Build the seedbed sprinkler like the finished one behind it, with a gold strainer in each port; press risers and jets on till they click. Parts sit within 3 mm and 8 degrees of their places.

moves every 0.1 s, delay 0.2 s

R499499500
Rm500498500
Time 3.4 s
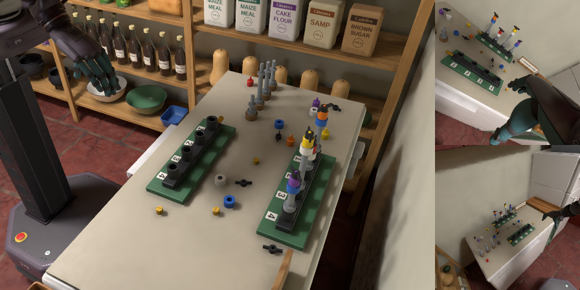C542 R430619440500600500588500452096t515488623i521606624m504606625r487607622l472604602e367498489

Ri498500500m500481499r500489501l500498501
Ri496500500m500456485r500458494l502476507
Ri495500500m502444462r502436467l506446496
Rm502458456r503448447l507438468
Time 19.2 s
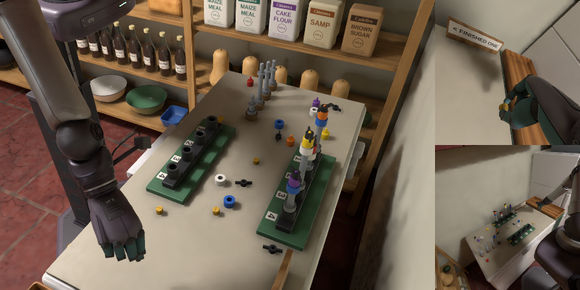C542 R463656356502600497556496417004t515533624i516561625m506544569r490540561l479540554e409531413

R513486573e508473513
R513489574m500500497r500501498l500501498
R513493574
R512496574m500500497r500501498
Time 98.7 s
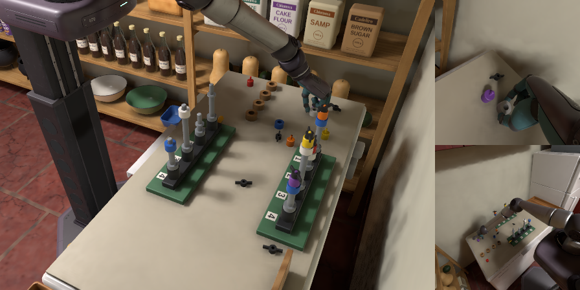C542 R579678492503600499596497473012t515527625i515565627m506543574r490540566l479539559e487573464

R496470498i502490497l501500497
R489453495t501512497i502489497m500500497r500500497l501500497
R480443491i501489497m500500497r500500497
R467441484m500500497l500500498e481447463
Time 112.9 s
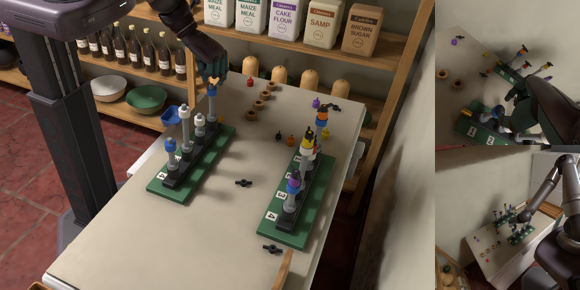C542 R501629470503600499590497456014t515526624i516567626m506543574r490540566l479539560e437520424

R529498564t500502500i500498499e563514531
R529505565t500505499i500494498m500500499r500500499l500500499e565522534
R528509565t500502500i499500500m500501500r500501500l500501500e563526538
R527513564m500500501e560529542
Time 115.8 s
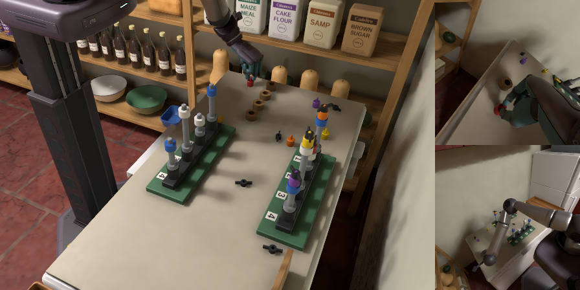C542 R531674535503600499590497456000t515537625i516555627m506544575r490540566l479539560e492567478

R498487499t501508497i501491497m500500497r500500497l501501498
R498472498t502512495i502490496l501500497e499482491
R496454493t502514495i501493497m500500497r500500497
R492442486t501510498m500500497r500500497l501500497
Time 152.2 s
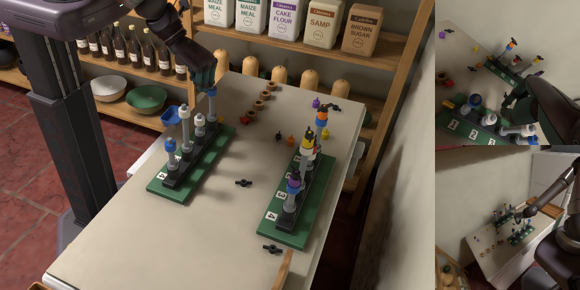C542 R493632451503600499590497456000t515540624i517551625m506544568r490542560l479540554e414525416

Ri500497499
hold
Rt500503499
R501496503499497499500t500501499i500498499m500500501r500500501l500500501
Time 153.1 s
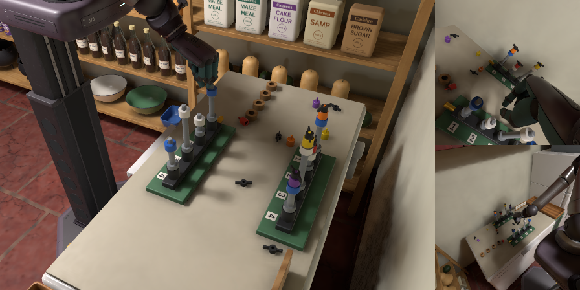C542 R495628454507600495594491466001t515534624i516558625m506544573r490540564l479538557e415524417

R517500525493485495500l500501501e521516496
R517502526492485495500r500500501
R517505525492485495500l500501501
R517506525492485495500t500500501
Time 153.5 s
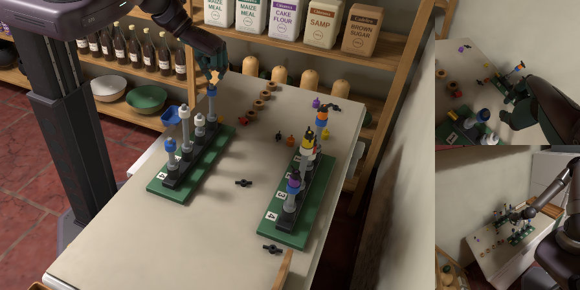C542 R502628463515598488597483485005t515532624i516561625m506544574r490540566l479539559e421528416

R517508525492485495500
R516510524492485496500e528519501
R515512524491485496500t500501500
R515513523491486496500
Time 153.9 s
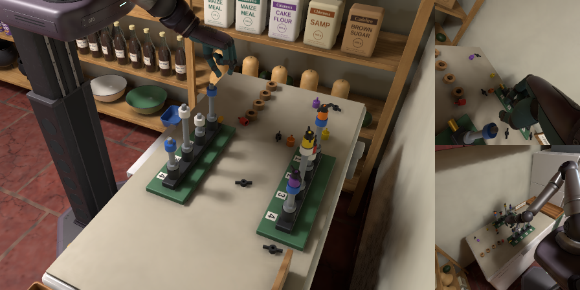C542 R508631471523596482597478504005t515532625i516561625m506544574r490540566l479539560e431533416

R515515522490486496500
R514517521490486497500
R513520520490486497500e528520507
R511522518490486497500e525521506
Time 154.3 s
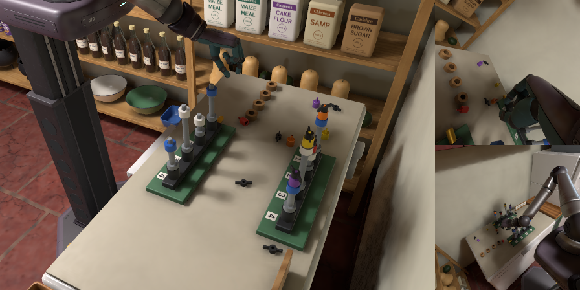C542 R514636477530592476594476522005t515533625i516561625m506544574r490540566l479539560e441539418

R509524516490486497500e523521506
R508525514489486498500e523521508
R506528511489486498500
R503529508489486499500
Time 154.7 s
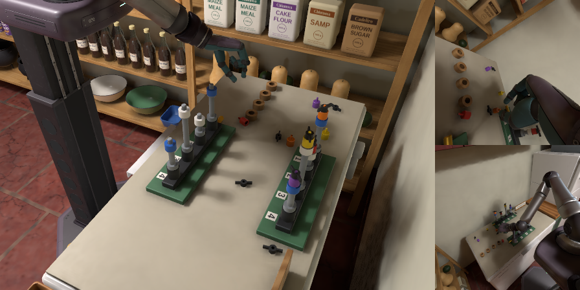C542 R517644482536588471589477539005t515533625i516561625m506544574r490540566l479539560e449546420

R501530505489487499500
R499530503488487499500
R498531501488487499500
R498531501488487499500e513520508
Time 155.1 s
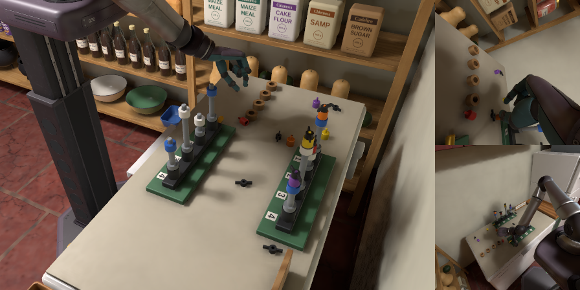C542 R518652484541585466583481553005t515533625i516561625m506544574r490540566l479539560e455552423

R498531501488488499500
R498531501487488500500
R498531501488489500500
R498531501489490500500
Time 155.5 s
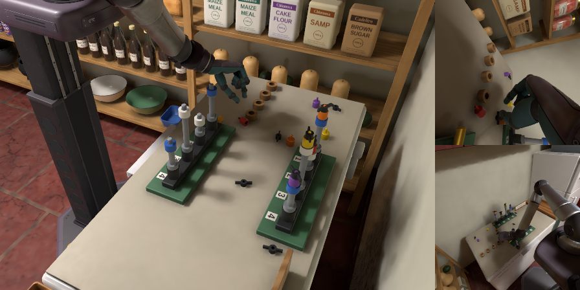C542 R519662484547579461574489566005t515533625i516561625m506544574r490540566l479539560e460558426

R498524500492492500500
R499514500e506510506
R499505500498498500500e502505500
hold
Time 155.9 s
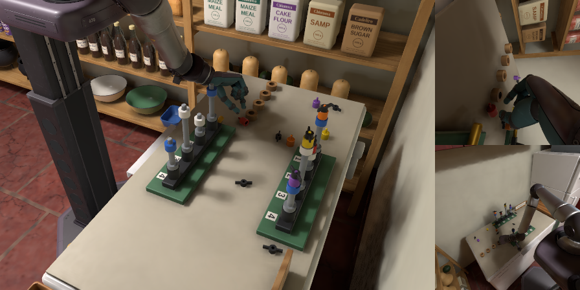C542 R519671484551575457567496574005t515533625i516561625m506544574r490540566l479539560e464562429

hold
hold
R498504500
R497509499
R496514499
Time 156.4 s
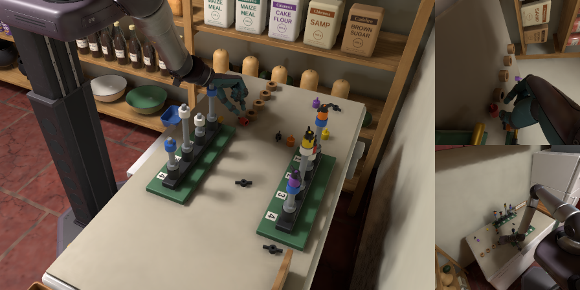C542 R518671484551574457567497574005t515533625i516561625m506544574r490540566l479539560e464563429

R497515500
R498514500
R499512500t500506500i500497501
R500509500
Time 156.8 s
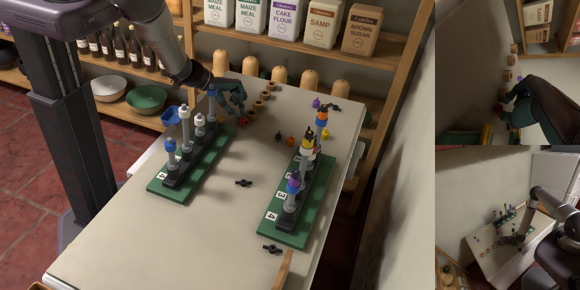C542 R518676484551575457567497574005t515533625i516561625m506544574r490540566l479539560e464567429

Rt500506500i500496500
Rt501505500i501493500
Rt500505500i501493500
Rt500503499i500497499
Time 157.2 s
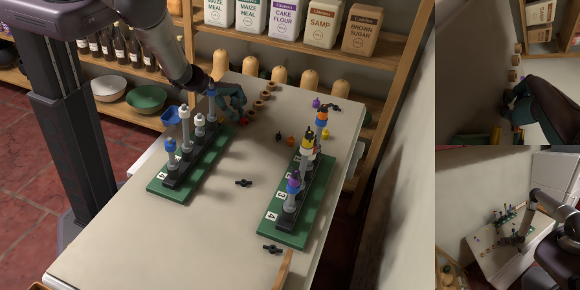C542 R518679484551575457567497574000t515538625i516558626m506544574r490540566l479539560e465570430

Rt501507497i501494497m500500499r500500499l500500499
Rt502512495i502490495m500500497r500500497l500500497
Ri502489496l501500497
Rm500500497r500500497
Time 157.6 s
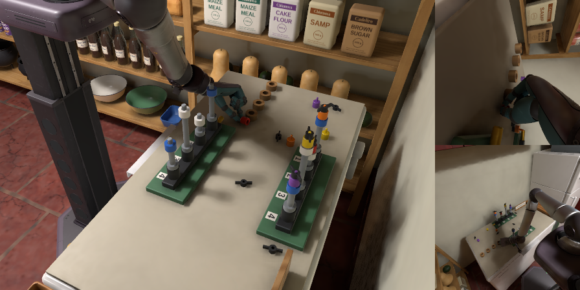C542 R518679484551575457567497574000t515540624i516556626m506544574r490540565l479539559e465570430

Rt501510497m500500497r500500497l501501498
R499493500502500502500m500500497l500500498
R499486499505500506500m500500497r500500497l500500498e494482494
R500482499509500510500m500500497r500500497l500500498e492471491
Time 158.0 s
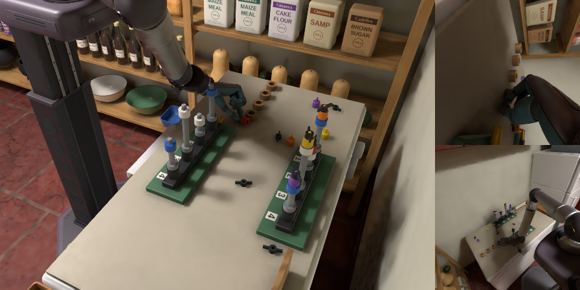C542 R518679484551575457567497574000t515540624i516556626m506544570r490540562l479540556e464569430

R501483500512499514500
R501486502515499516500m500500497r500501498l500501498
R501487503516499518500
R501488504516499518500
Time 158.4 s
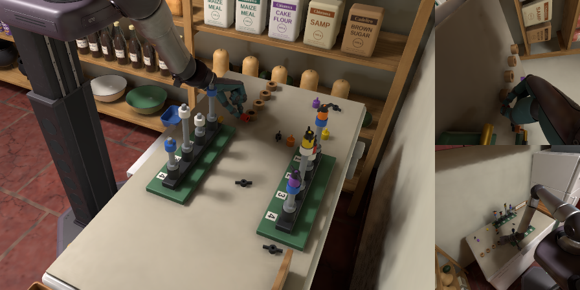C542 R518674484540585467567497574000t515540624i516556626m507544566r491540558l479540553e462559427

R501489505516499518500t502510496m500501498r499501499l500501499
R500490506516500518500
R500491507516500518500
R500493508516500518500t502510497r500501499
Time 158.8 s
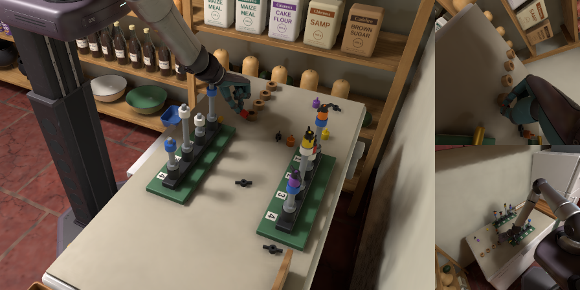C542 R518671486524595482567497575000t515540624i516556626m507545564r490541557l478541552e460551427

R501494508516499518500
R500495509517499518500
R500496509517499517500
R500498509517499517500
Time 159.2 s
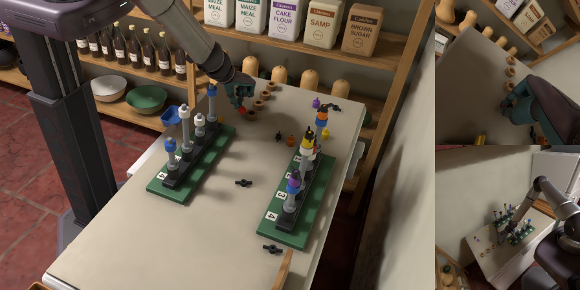C542 R518669490502600502567497574000t515540624i516556626m507545563r490542556l478542551e460550427

R500499508516499517500
R500500509516499518500
R500501509516499518500e514518510
R500502509516500518500e515522511
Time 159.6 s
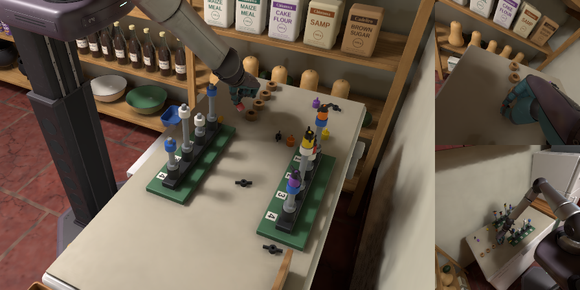C542 R517669493485597518567497574000t515540624i516556626m507545563r490542556l478542551e462555428

R500504509516500518500e514525511
R500506508516500518500
R500509506516499518500
R500511504515499517500
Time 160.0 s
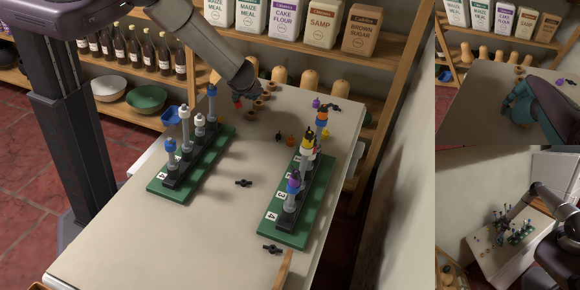C542 R517670497463585537567497574000t515540624i516556626m507545563r490542556l478542551e466562431

R500512502513499515500
R499511501509500510500
R499508500505500505500
R499505500
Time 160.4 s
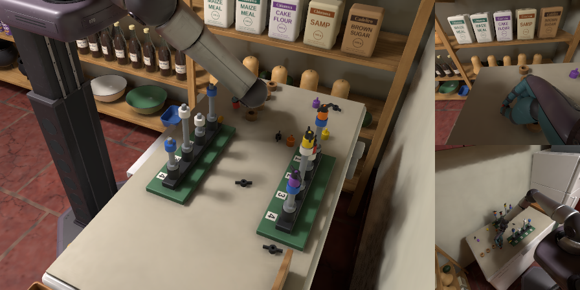C542 R517672498450572548567497574000t515540624i516556626m507545563r490542556l478542551e469574435

Rt501508497i501492497r500501499
R499501500t500503499i500497499r500501500
Rt500499500i500501500r500499500
Rt500497500i500503500r500499500
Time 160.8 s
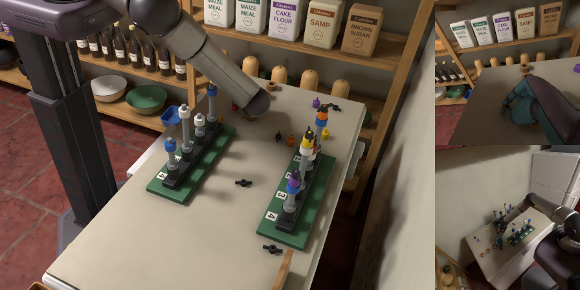C542 R517674498448569550567497574000t515540624i516556626m507545563r490542556l478542551e470576436

Rt500495500i500505500
Rt500491500i499508500m500498503r500500503l500499501
Rt500493500i499505500m500499503r500499504l500498505
Ri499502500m500499507r500499508
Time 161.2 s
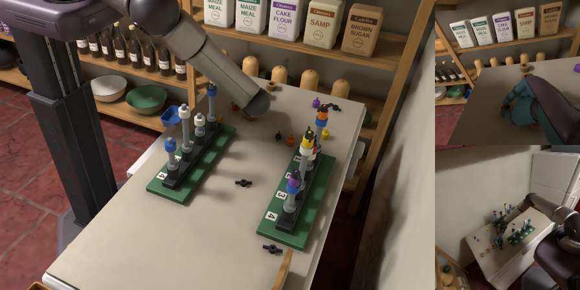C542 R516674498448570550567497574001t515536624i516560626m507545563r490541556l478542551e470576436

Rt500499500m500500504l500499503
Rl501500502
Rm500500502r500500502
Rl501500502
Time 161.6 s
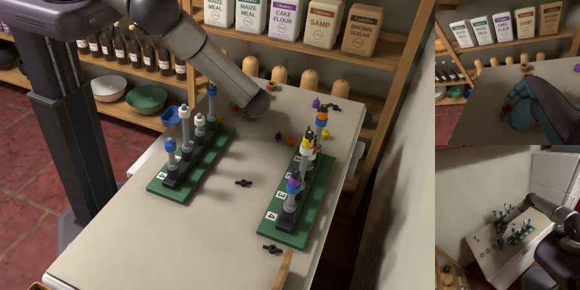C542 R516674498448570550567497574008t515531624i515564626m507544569r490540564l478539556e470576436

Rm500500502r500500501l500500502
Rm499500502
Rm499500502
Rm500500502l500500501
Rm500500502
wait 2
R499489500t500493500i500506500
R499480500498501499500
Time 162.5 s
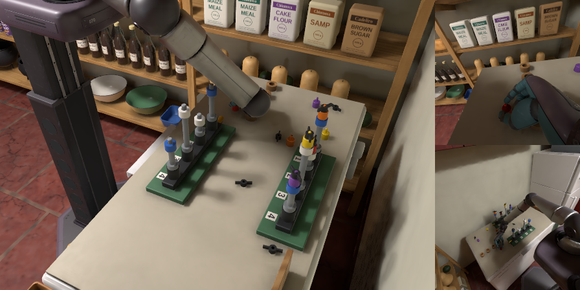C542 R516674498448570550567497574008t515531624i515563626m506543574r490540566l478539559e470576436

R499478500494502496500
R497483501490504493500
R496488501487505490500
R496490501486506489500
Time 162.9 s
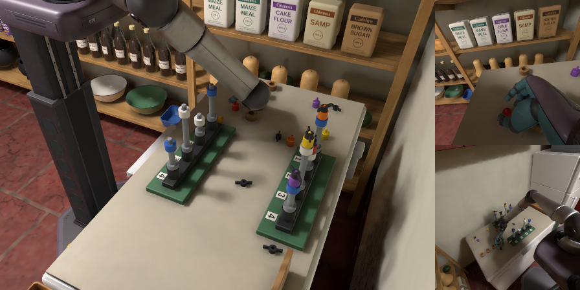C542 R517669498451574547568499573017t515524624i515569626m506543574r490540566l478539559e469568434

R497491501486506489500
R497491502486506489500
R497491502486506489500
R496492503486505488500
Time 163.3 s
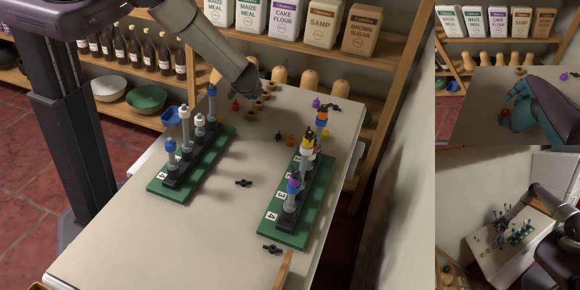C542 R516666498466587536574501567017t515524624i515569626m506543574r490540566l478539559e466557431

R496494503486505488500
R496497503486505488500
R496501502487506487500
R496503502487505487500
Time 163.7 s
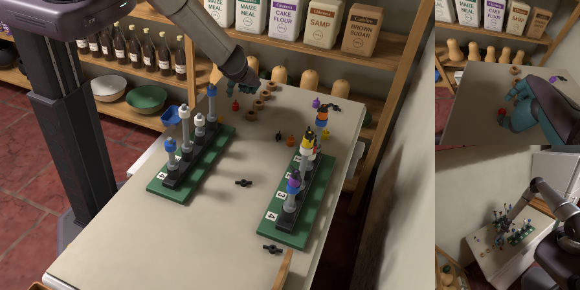C542 R516665499478594525577502563017t515524624i515569626m506543574r490540566l478539559e465549431

R496505502487505487500
R497505502487505487500
R496507502488504488500
R497508502490504490500
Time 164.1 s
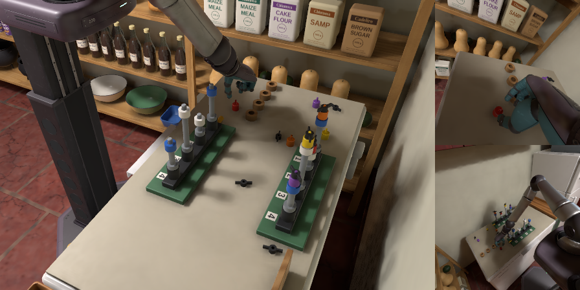C542 R516667499495599510582499558017t515524624i515569626m506543574r490540566l478539559e465547431

R497506502493502493500
hold
R499501500
hold
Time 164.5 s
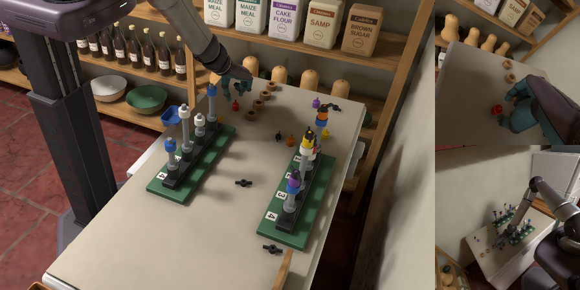C542 R516669499502600502583497556017t515524624i515569626m506543574r490540566l478539559e466549432

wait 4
R499500500
hold
hold
R500505501
R501510502
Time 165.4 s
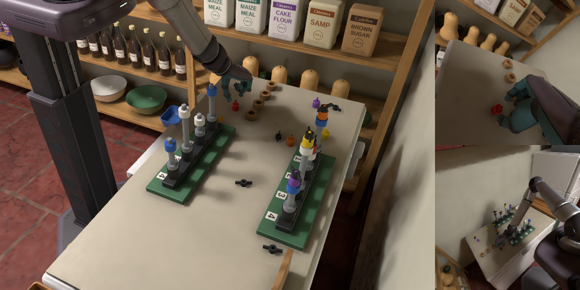C542 R516669499502600502583497556017t515524624i515569626m506543574r490540566l478539559e466549432

R501515502
R500516502
R499515500
R498513500t500506500i500493500
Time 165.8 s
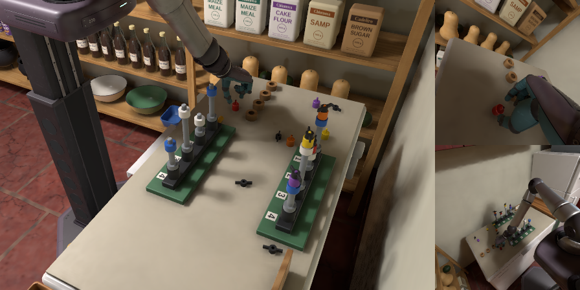C542 R516673500502600502583497556017t515524624i515569626m506543574r490540566l478539559e467553433

R499510500
R499506500i500493500
Rt500505500i500493500
Rt501503499i501494498
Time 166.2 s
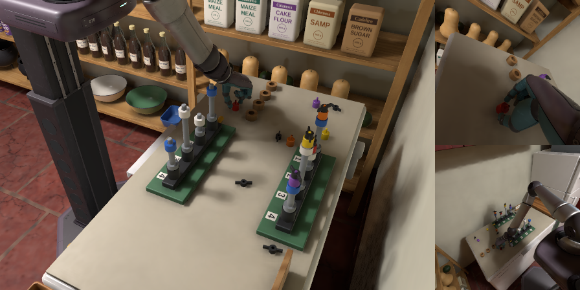C542 R516677500502600502583497556010t515528625i515564626m506543574r490540566l478539559e467557432

Rt501507498i502491497m500500498r500500498l500500498
Rt501510497i502489496m500500497r500500497l501500497
R499500500t501511497
R499498500t501512497m500500497r500500497l501501497
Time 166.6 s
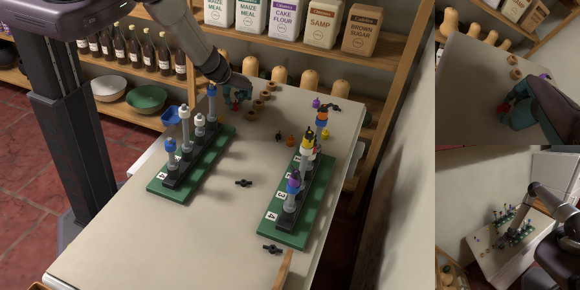C542 R516677500502600502583497556009t515528624i516562626m506544572r490540564l479539558e467558432

R499487500500501500500t501511497m500500497r500500497
R498472498m500500497l500500498
R499454493500502500500m500500497r500500497l500500498
R499443485500503500500
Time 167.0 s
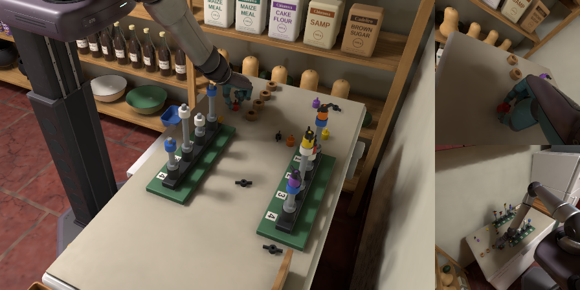C542 R516674500502600502583497556009t515529624i516562626m506544569r490540561l479540555e467554433

R501440473500504500500m500500497r500501497l500501498
R504443463500504500500
R507450453500504500500m500500497l500501498
R510456447500504500500r499501499
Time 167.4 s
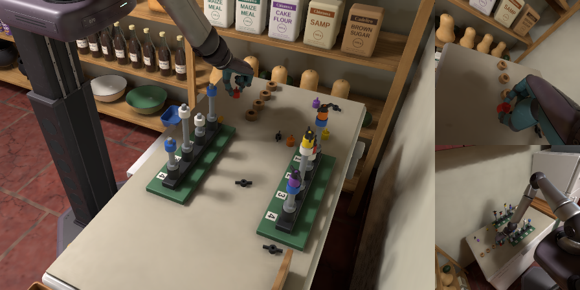C542 R517658494503600502585497553009t515529624i516562626m506544566r491541558l479541553e461535432

R507461442500504500500
R502465439500504500500m500501498r499501499
R488470441500504500500
R472475445500504500500
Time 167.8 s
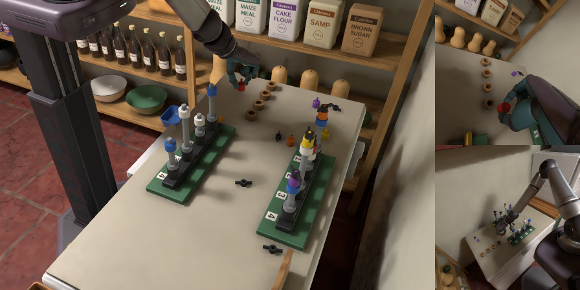C542 R520643475503600501587497548009t515529624i516562626m506544564r490542557l478541551e448523429

R456480454500504500500
R444486462500504500500
R438494469500504500500
R438502472500503500500
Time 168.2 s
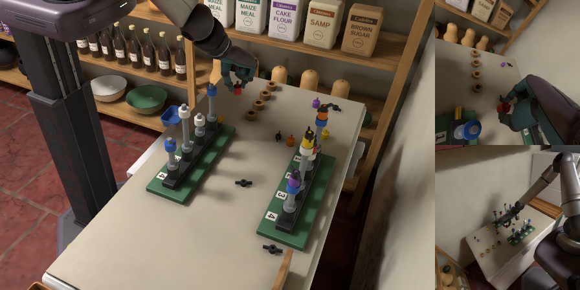C542 R508635458503600501590497544009t515529624i516562626m506545562r490542556l478541551e429518423

R451515478500503500500
R468524484
R484522491
R494513496
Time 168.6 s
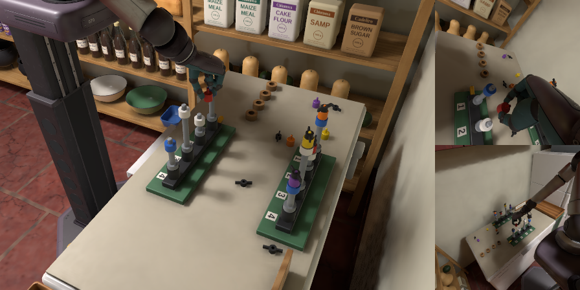C542 R492637450503600501591496541009t515529624i516562626m506545562r490542556l478541551e411521418

hold
hold
hold
hold
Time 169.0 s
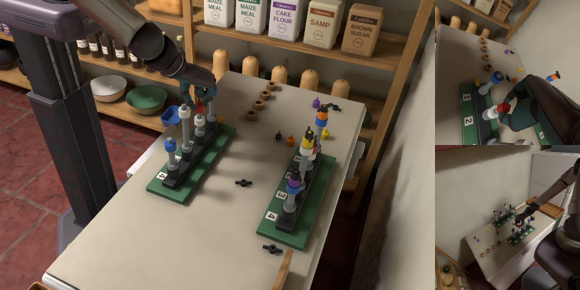C542 R490642449503600501591497541009t515529624i516562626m506545562r490542556l478541551e410524416

hold
hold
R500499501
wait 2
R499503502
R499506502
R499509502
R499509501
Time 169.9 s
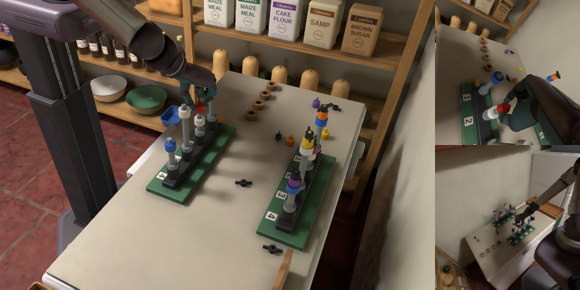C542 R490642449503600501591497541009t515529624i516562626m506545562r490542556l478541551e411525416

R499509501
R499508501t501508498i501492498r500501499
R499506501t500503499i500497499r500501500
Rt500499500i500501500r500499500
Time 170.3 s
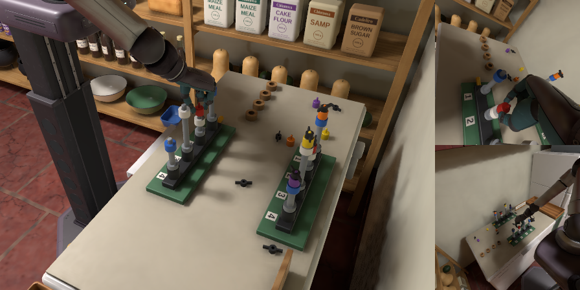C542 R490645449503600501591497541009t515529624i516562626m506545562r490542556l478541551e412527415

Rt500497500i500503500r500499500
Rt500495500i500505500
Rt500496500
Rt500499500i500504500m500499503r500499502l500499501
